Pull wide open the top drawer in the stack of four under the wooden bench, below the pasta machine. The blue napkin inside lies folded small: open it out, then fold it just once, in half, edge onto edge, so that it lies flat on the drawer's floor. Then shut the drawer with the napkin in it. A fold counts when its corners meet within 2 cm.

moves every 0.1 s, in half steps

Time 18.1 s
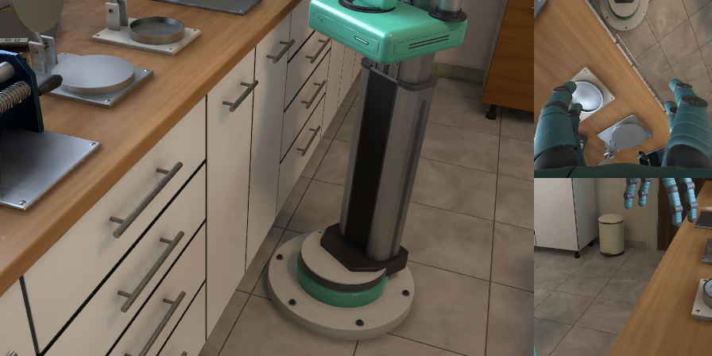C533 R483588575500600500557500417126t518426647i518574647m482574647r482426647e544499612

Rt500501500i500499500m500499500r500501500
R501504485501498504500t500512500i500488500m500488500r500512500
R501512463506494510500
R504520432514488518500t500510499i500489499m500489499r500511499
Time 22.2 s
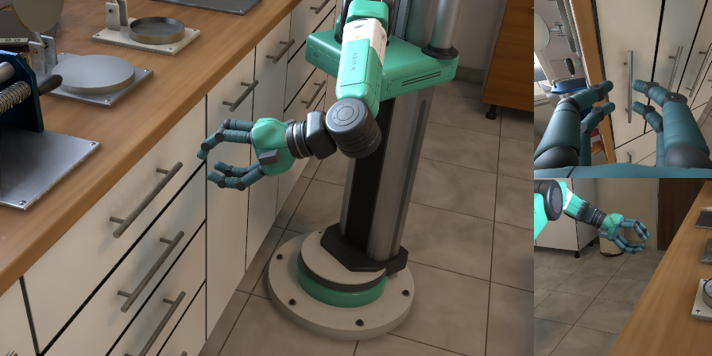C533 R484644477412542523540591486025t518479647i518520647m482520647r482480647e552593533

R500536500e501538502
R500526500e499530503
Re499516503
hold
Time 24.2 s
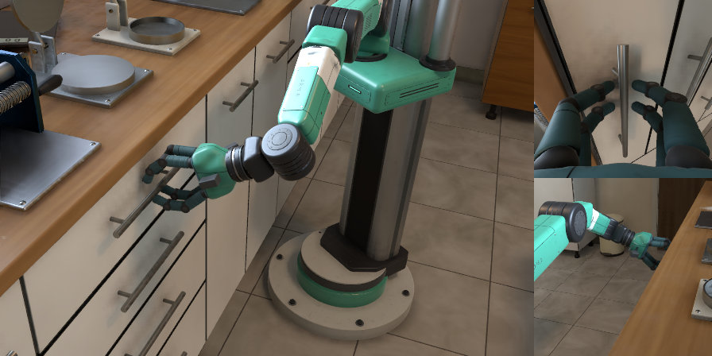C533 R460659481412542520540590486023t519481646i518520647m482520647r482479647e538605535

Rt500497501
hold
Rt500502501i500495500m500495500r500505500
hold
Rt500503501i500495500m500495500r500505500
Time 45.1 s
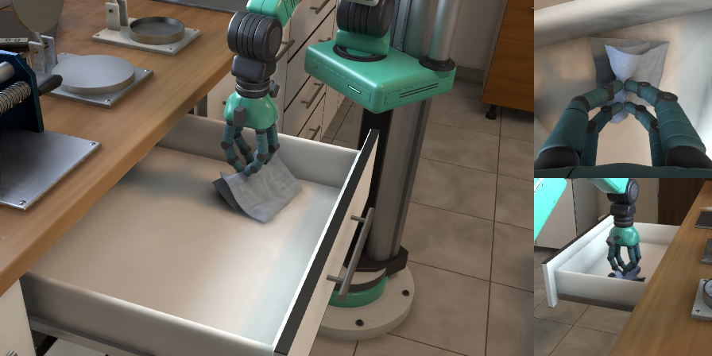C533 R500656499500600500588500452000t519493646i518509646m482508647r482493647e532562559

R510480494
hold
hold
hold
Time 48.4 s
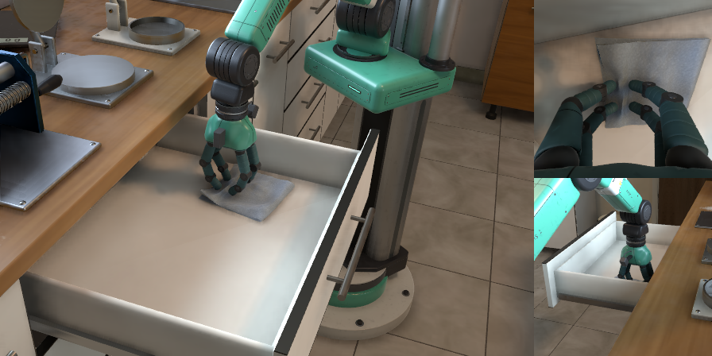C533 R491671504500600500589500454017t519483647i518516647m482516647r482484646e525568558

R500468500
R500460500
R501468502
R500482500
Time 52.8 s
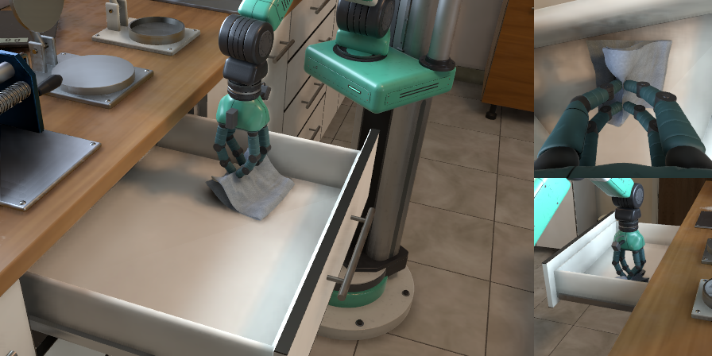C533 R496660502500600500589500454000t519492647i518509647m482507648r482491647e530563560

hold
hold
R488516507
R477532513
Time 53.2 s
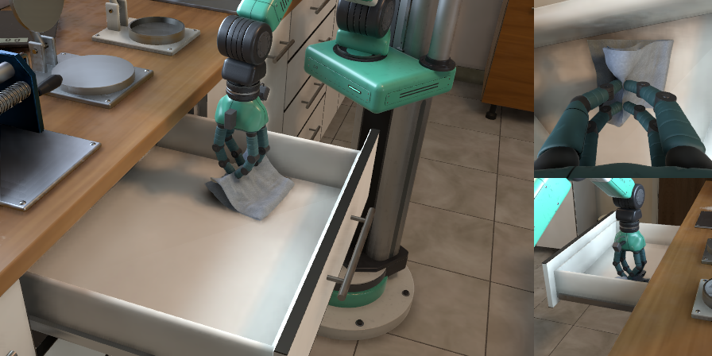C533 R495662502500600500589500454000t519492647i518509647m482507648r482491647e529563560

R473546515
R478544511
R486540508
R489534504
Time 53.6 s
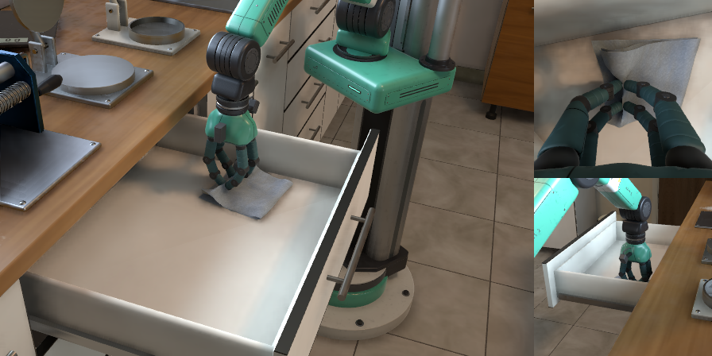C533 R491670504500600500589500454000t519492647i518509647m482507648r482491647e525567559

R494522502
R498510501
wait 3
Rt500503498i500495497m500493496r500507496
Rt500494499i500505499m500505498r500496498
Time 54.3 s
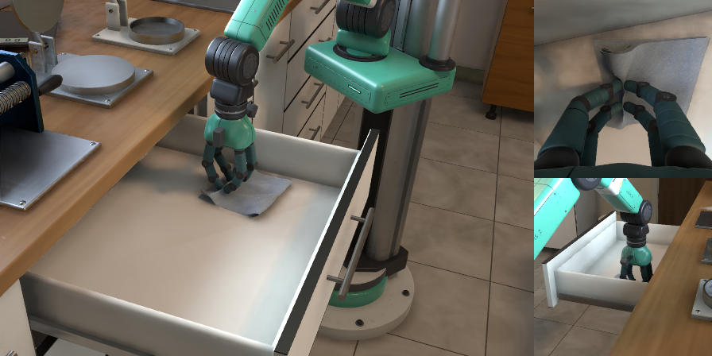C533 R490671504500600500589500454001t519492647i518509647m482507647r482492647e525568558

Rt500488499i500511500m500513499r500488499
Rt500487500i500513501m500515500r500487500
Rm500511501
Rt500494501i500506501m500507501r500493501
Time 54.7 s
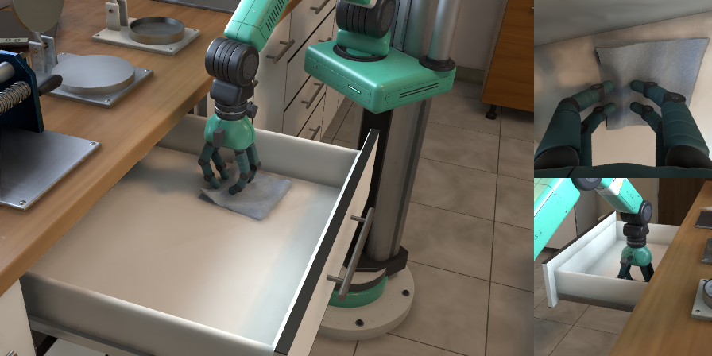C533 R490672505500600500589500454023t519480646i518519646m482519646r482481646e524568558

Rt500498500i500504500r500495501
Rt499500500m500503500
Rt500501500r500496501
Ri500501500m500500499r500498501
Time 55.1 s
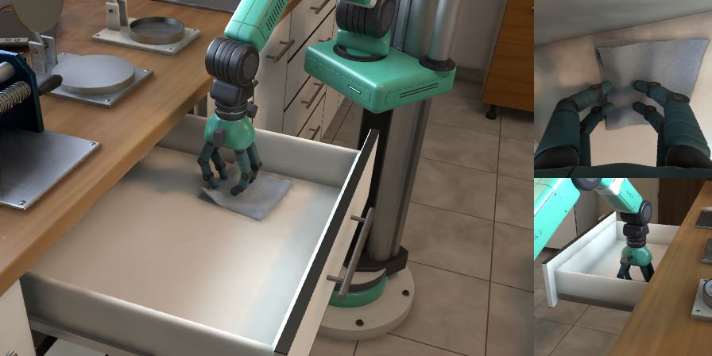C533 R490672504500600500589500454028t518478647i518522646m482522646r482479646e525568558

Rt500504499i500493499m500493499r500505499
Rt500507498i500488497m500487497r500511497
Rt500509497i500486496m500486496r500513496
Rt500505499i500492498m500492498r500508498
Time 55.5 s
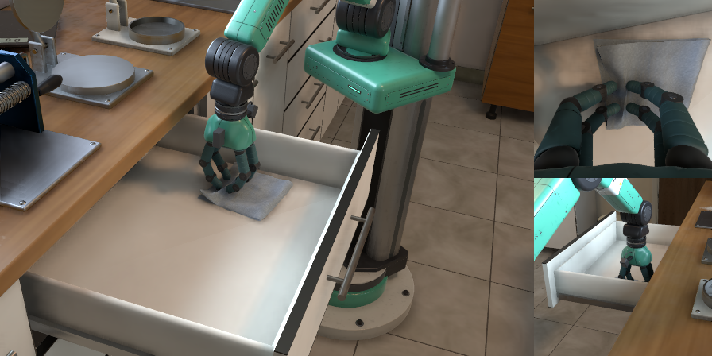C533 R490672505500600500589500454009t518486644i518511643m482510643r482489643e525568558

Ri500498500m500498500r500502500
Rt500499501i500502502m500502502r500498502
Rm500503502
Rt500499501i500502501
R500492500m500502501r500498501
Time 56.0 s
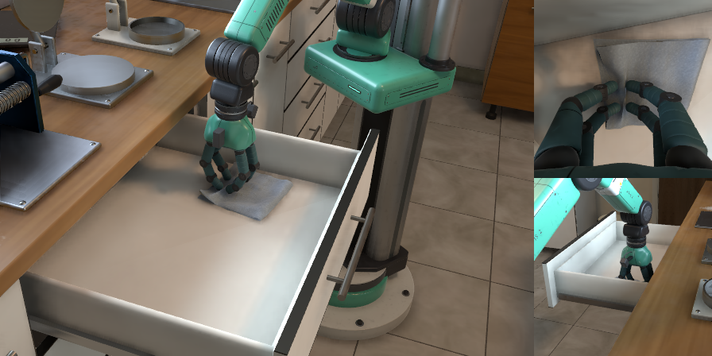C533 R490672505500600500589500454010t518485645i518512645m482512645r482488645e524568558

R500482500i500502501
R500474500
R500474500t500494501i500508501m500509501r500492501
R500480500i500508501
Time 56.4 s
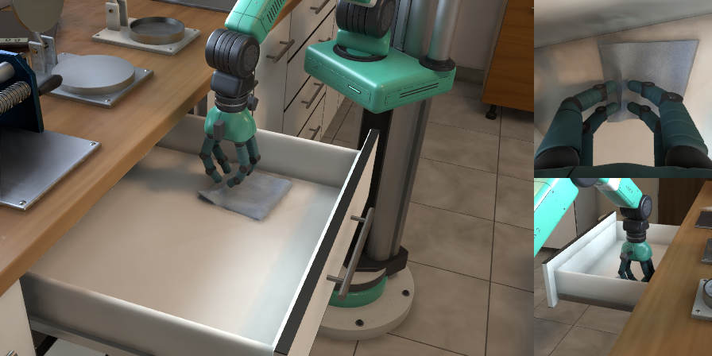C533 R490667505500600500589500454018t518482646i518516646m482516646r482484646e525566559

hold
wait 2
Rt500501500i500499500m500499500r500501500
Rt500505500i500495500m500496500r500505500
hold
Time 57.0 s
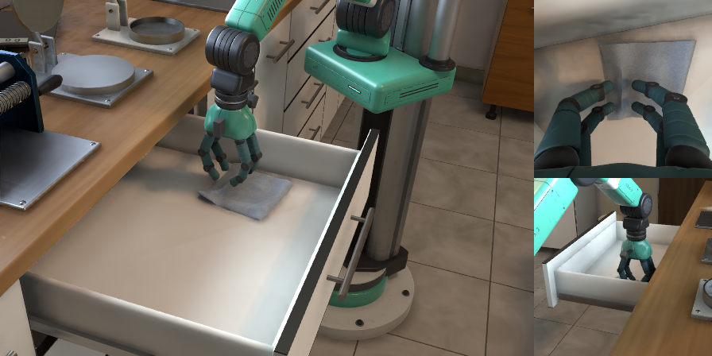C533 R490666505500600500589500454022t518481647i518519647m482520646r482481646e525566560

Rt500504500i500496500m500496500r500504500
Rt500503499i500495499m500495499r500504499
Rt500508497i500489496m500488496r500511496
Rt500500501i500499500m500499500r500500501
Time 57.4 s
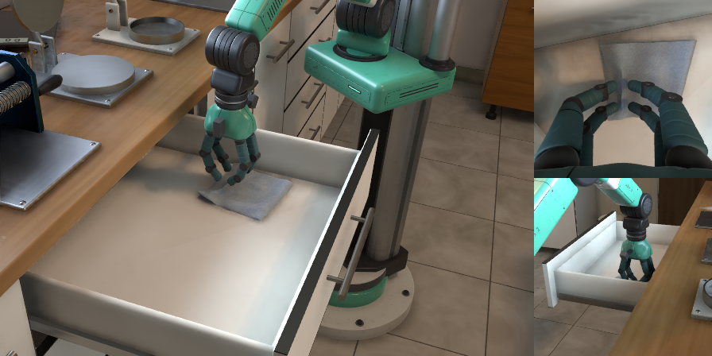C533 R490666505500600500589500454009t518487646i518512645m482513645r482487645e525566560

Rt500498501i500503501r500498501
Rr500495502
Ri500503501
hold
hold
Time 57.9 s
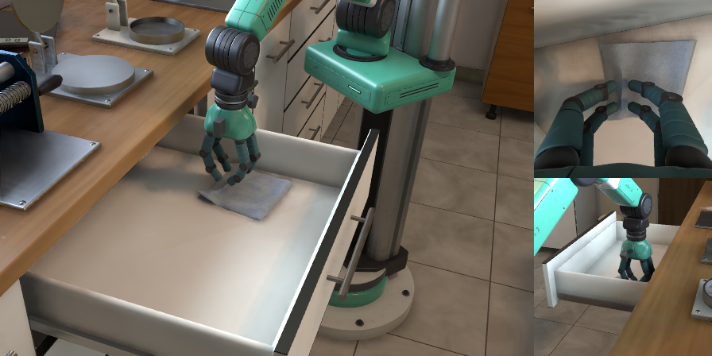C533 R490666505500600500589500454014t518485647i518515646m482515646r482485646e525566560

R500514500500502500500
R498526501500504500500
R498532501500504500500
R498524501
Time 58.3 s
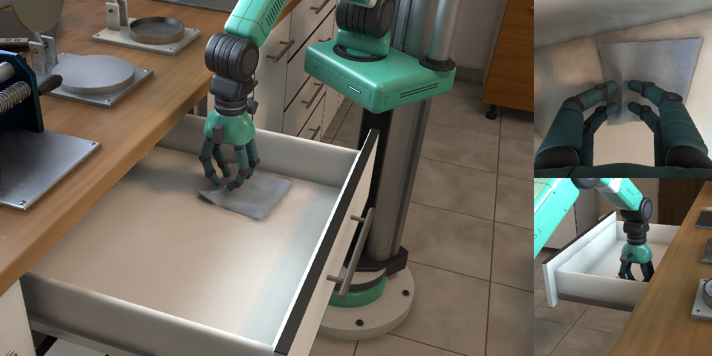C533 R490670505500600500588500452014t518485647i518515646m482515646r482485646e525568559

R500514500
hold
hold
Rt500504500i500495500m500496500r500504500
hold
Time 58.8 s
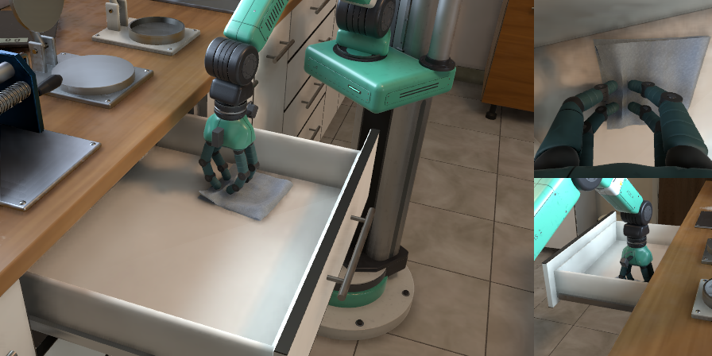C533 R490672505500600500588500452012t518486646i518514647m482514646r482486646e524568558

Rt500504500i500495500r500504500
Rt500504500i500495500m500496500r500505500
Rt500504500i500495500m500496500
Rt500504500i500495500m500496500r500505500
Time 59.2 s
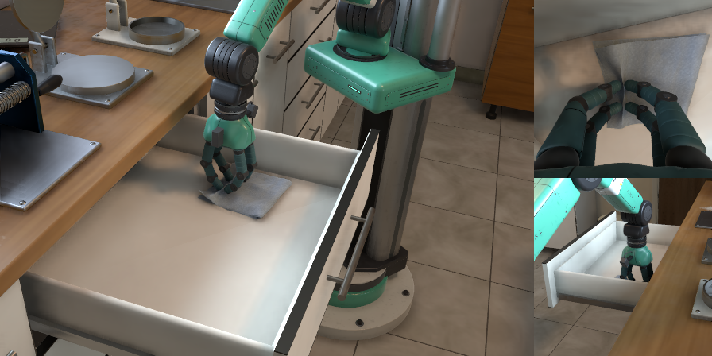C533 R490672505500600500588500452003t518491646i518510647m482510646r482490646e524568558

Rt500504500i500494499m500496500r500505500
Rt500505500i500494499m500496500r500505500
Rt500506500i500493499m500495500r500506500
Rt500501499i500498499m500494499r500507499
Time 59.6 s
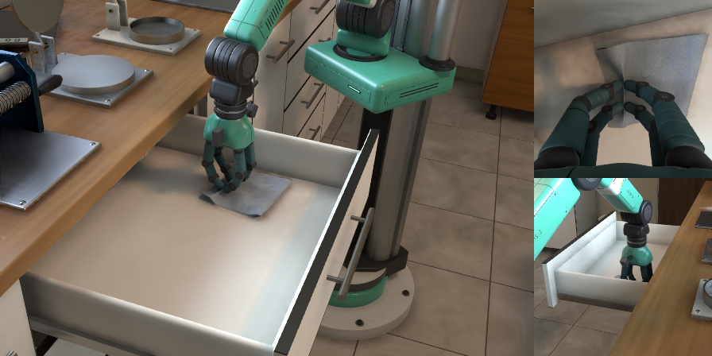C533 R490671505500600500588500452000t518493648i518509648m482508648r482493648e524568558

Rm500493499
Rt500505498i500493497m500494498r500506497
Rt500509497i500489496m500489495r500511495
Rt500511496i500485494m500486493r500515493
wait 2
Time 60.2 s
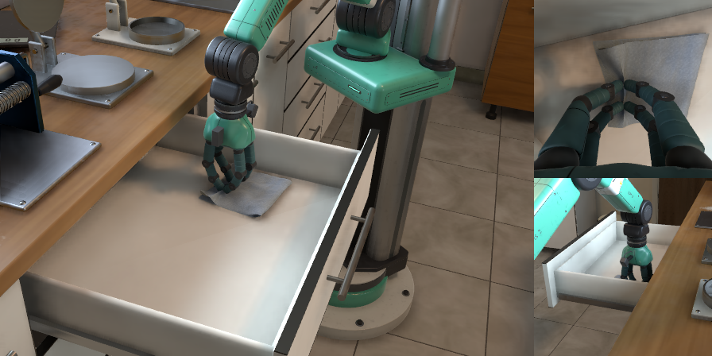C533 R490671505500600500588500452000t518493647i518509648m482508648r482493648e524568559

R504490499
R507476497
R512462493
R518456491
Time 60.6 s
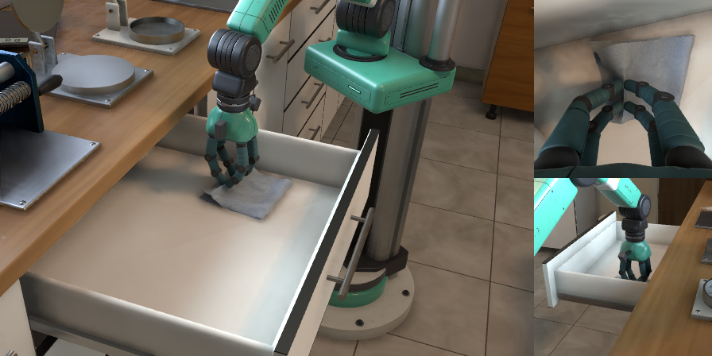C533 R492666504500600500588500452000t518493648i518509648m482508648r482493648e526566559

R519462488
R517472489
R510486494
hold
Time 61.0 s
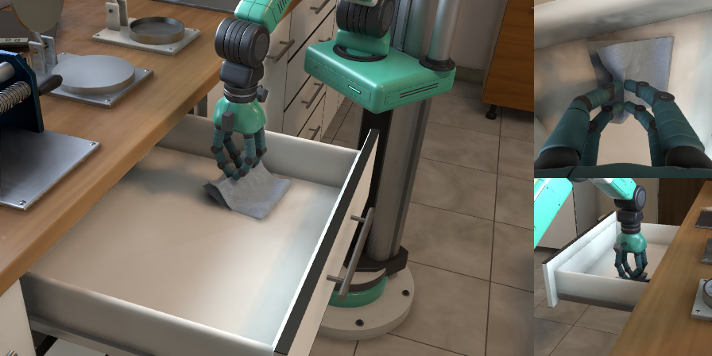C533 R495662502500600500588500452000t518493648i518509648m482508648r482493648e528564560

hold
hold
R489514504500496500500
R478528504500492500500
R469538503500488500500
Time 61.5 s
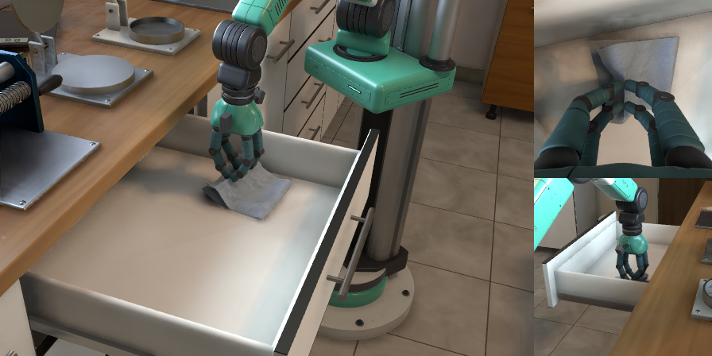C533 R493664503500600500589500454000t518493648i518509648m482508648r482493648e527565559

R466536500500484500500
R463528497500478500500
R464522495500476500500
R471514492500478500500
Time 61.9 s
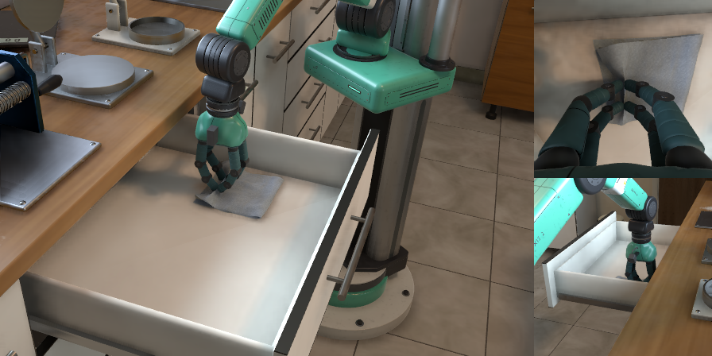C533 R486670502500600500594500466000t518493648i518509648m482508648r482493648e522571558

R478510493500484500500
hold
R496502500
hold
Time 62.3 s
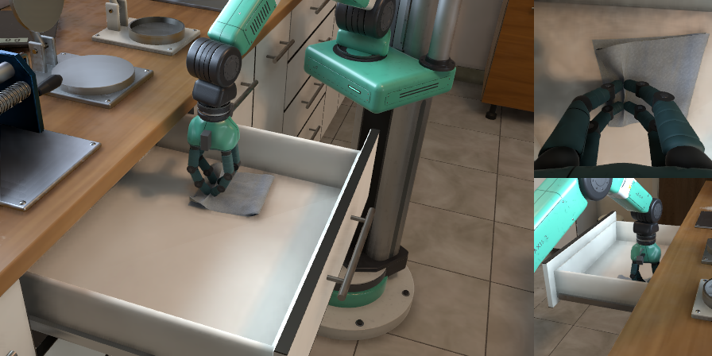C533 R483671501500600500596500473000t518493648i518509648m482508648r482493648e521574557

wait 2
Rt500506497i500490495m500491495r500509495
Rt500499498i500498497m500499497r500500497
Rt500494499i500504498m500505498r500494498
Rt500493499i500505499m500506499r500493499
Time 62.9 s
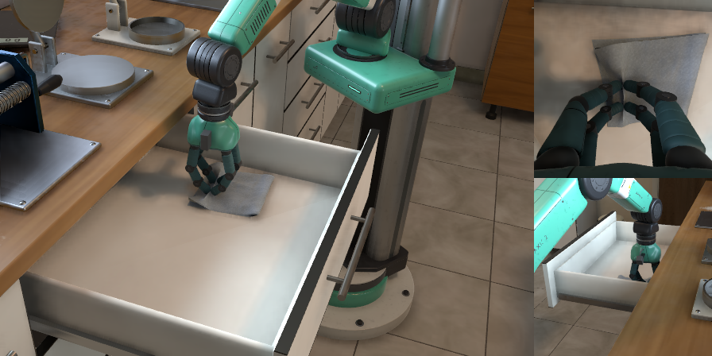C533 R483671501500600500596500473004t518490646i518510646m482510646r482491646e521574557

Rt500494500i500506500r500493500
Ri500503501m500503501r500496501
Rt500500501r500499500
Rt500501500
Rt500501500
Rm500499500
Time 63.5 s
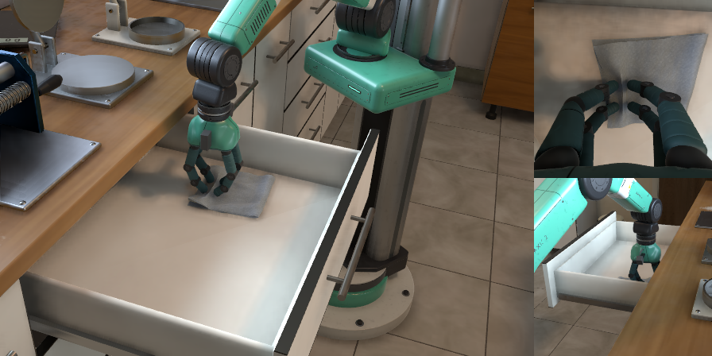C533 R483671501500600500596500473011t518487646i518514647m482514647r482486646e521574557

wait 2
R499480498
R496462495
R486454480
R476464466
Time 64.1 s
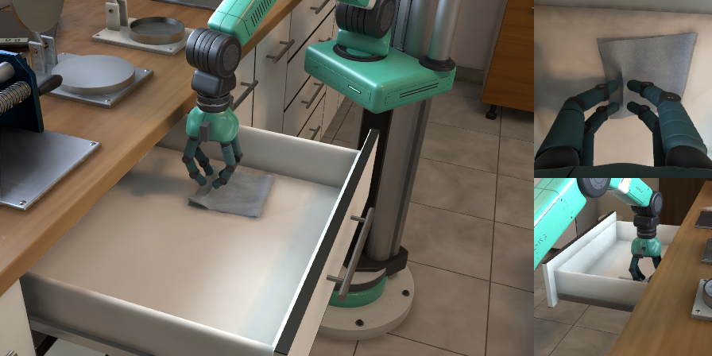C533 R483666501500600500596500473011t518487646i518514647m482513647r482486646e521573557

R469478458
R472486461
R482494477
R494498490
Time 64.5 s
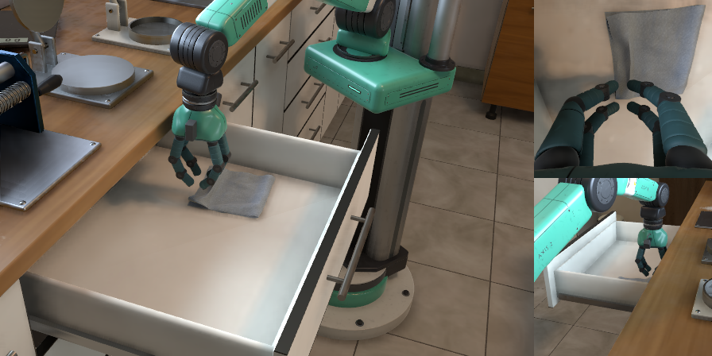C533 R477662493500600500596500473011t518487646i518514647m482513647r482486646e518581554

hold
hold
hold
R510518503500504500500t500497500i500502500m500503500r500497500
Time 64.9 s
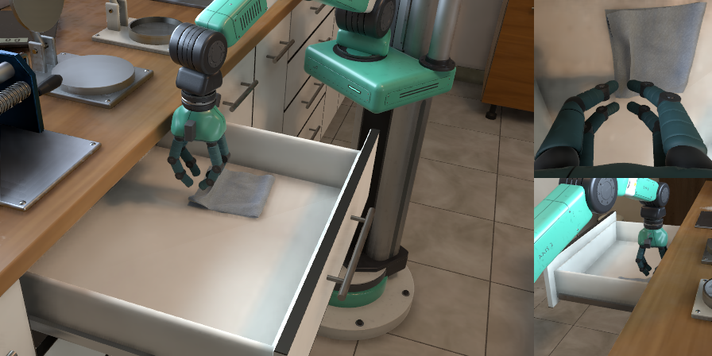C533 R477662493500600500596500473011t518487646i518514647m482513647r482486646e518581554

R517534504500510500500
R518542502500510500500
R511536502498508501500
R505530502
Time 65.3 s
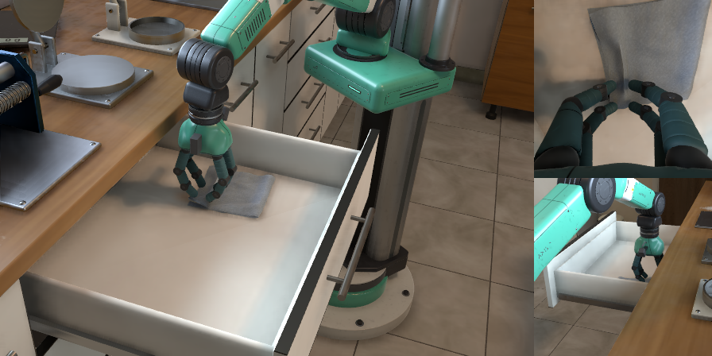C533 R480669493500600500595500468016t518484647i518516647m482516647r482484646e519581553

R503524501500502500500
hold
hold
hold
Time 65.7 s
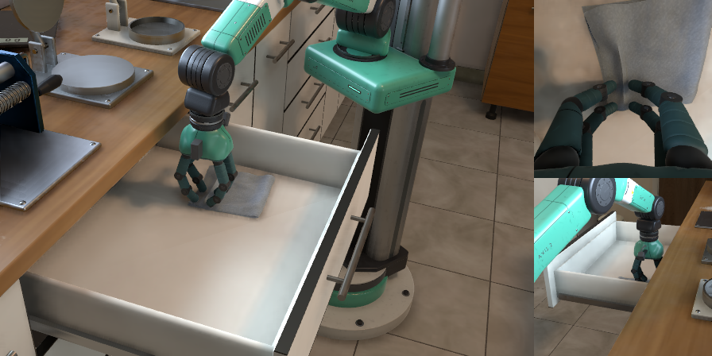C533 R480672493500600500594500467016t518484646i518516647m482516647r482484646e519582553

R500502500
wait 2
Rm500498500r500502500
Rm500495498r500505498
hold
Rm500495498r500505498
Rm500495498r500505498
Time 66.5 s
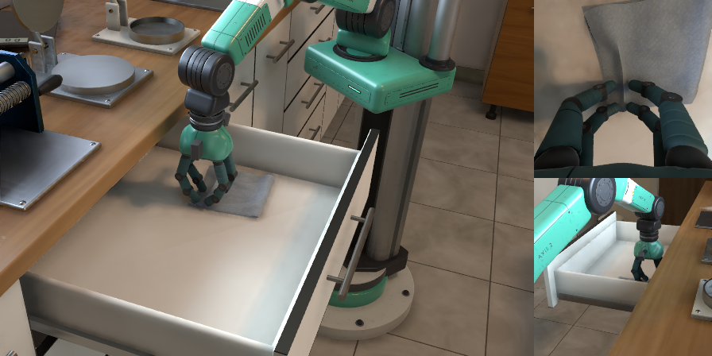C533 R480672493500600500594500467016t518484646i518516647m482511645r482488644e519582553

hold
Rm500496498r500504498
Rm500496498r500504498
Rm500496498r500504498
Rm500496498r500504498
Rm500496498r500504498
hold
Rm500496498r500504498
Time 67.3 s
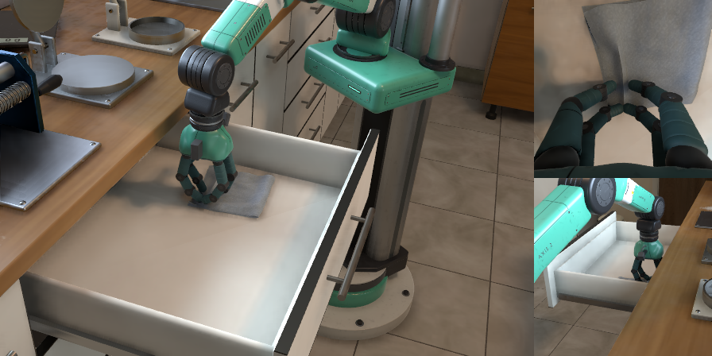C533 R480672493500600500594500467015t518484646i518515647m482506642r482493642e519582553

R502496499
R506484498
R509472496
R509466496
